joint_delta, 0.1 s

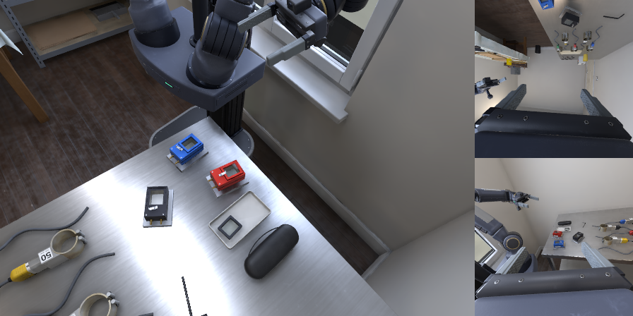R joints -16 13 -13 94 54 87 83, 393 -44 371, -17 93 -32, 98 14 -12, 110. L joints 36 -34 -43 111 45 90 71, 184 416 365, 90 -31 -29, 34 94 6, 110. Torso joints 477. Camera 586 715 712, -43 -34 -84, -69 72 6

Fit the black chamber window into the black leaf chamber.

R500501500499500500500500 L500501500500500499500500
